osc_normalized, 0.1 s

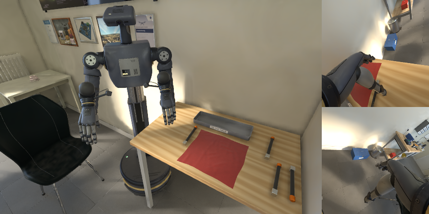R 501 -183 229, 0 0 -100, 100 0 0, 96, tips 15 -12 123, 21 106 124, 4 106 125, -13 107 122, -28 104 102. L 406 175 209, 0 0 -100, -100 0 0, 96, tips 15 12 123, 21 -106 124, 4 -106 125, -13 -107 122, -28 -104 102. Base. Camera 1152 77 734, -85 9 -52, 14 99 -6

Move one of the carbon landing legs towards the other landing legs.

[0.000, 0.000, 0.000, 0.000, 0.000, 0.000, -1.00, 0.000, 0.000, 0.000, 0.000, 0.000, 0.000, 0.000, 0.000, 0.000, 0.000, 0.000, 0.000, 0.000, 0.000, 0.000, 0.000, 0.000, 0.000, 0.000, 0.000, 0.000, -1.00, 0.000, 0.000, 0.000, 0.000, 0.000, 0.000, 0.000, 0.000, 0.000, 0.000, 0.000, 0.000, 0.000, 0.000, 0.000, 0.008, 0.000, 0.077]
